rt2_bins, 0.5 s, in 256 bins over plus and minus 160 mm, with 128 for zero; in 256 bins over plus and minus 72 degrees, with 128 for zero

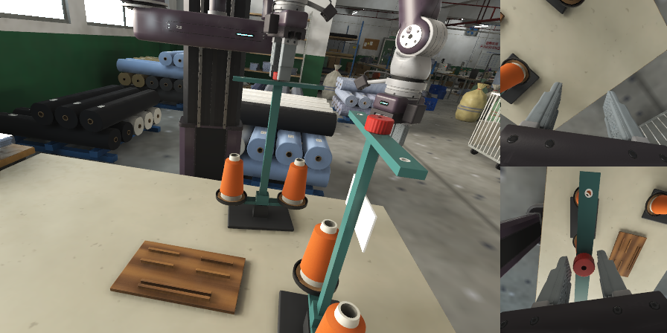R 296 144 397, 0 0 -100, 99 16 0, 38. L 435 356 269, 0 -1 -100, -40 92 -1, 60. Base. Camera 939 -12 460, -90 16 -42, 12 99 10

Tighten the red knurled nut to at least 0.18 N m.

0 128 128 128 129 128 233 151 128 128 128 128 128 128 93 128 128 128
